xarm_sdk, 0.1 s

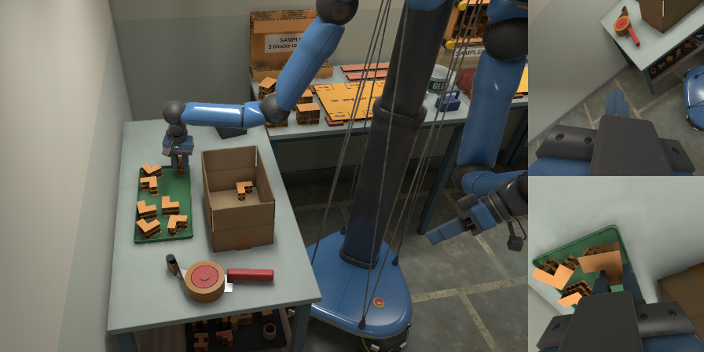R 298 -632 61, 0 0 -100, -40 92 0, 23. L 506 188 337, 36 -67 -65, -85 5 -52, 0. Base. Camera 1234 98 1048, -69 -30 -66, -43 90 3
right.set_servo_cartesian([297.6, -632.4, 61.2, 180.0, 0.1, -156.7])
right.set_gripper_position(210)
left.set_servo_cartesian([506.1, 187.7, 337.3, -141.3, -33.6, -117.4])
left.set_gripper_position(0)
base.move(0.0, 0.0, 0.0)

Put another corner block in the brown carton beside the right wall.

right.set_servo_cartesian([299.5, -620.5, 113.2, 182.1, 0.9, -155.6])
right.set_gripper_position(185)
left.set_servo_cartesian([505.9, 188.2, 337.2, -141.3, -33.6, -117.4])
left.set_gripper_position(1)
